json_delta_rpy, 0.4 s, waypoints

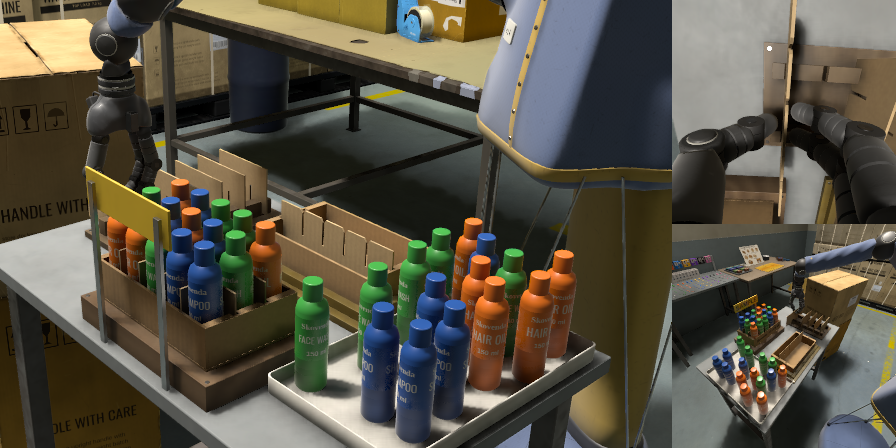R 924 130 106, 0 0 -100, -87 -50 0, 13, tips 0 -18 176, 15 17 178, -15 17 178. Base. Camera 917 1640 706, -22 -89 -40, -97 23 3

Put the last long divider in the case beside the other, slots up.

{"arm": {"position": {"x": -0.2, "y": -0.3, "z": 0.1}, "rotation": {"roll": 0.0, "pitch": 0.3, "yaw": 0.0}, "grip": 0.00, "thumb": {"thumb_x": 0.0, "thumb_y": 7.9, "thumb_z": 0.0}, "index": {"index_x": 0.0, "index_y": -7.6, "index_z": 0.1}, "middle": {"middle_x": 0.0, "middle_y": -7.6, "middle_z": 0.1}}}
